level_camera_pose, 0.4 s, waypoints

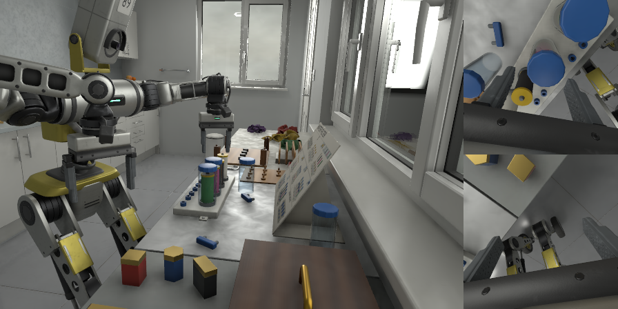R -263 239 627, 0 100 0, -72 0 -69, 110. L -46 236 1030, 1 100 0, -98 1 -18, 69. Base. Camera 420, 1 24 97, 100 -3 0
R434560407500600500428500431110 L488559507501600500402501482069 B500500500

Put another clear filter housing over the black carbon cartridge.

L503556520500600499409500459080 B499500500
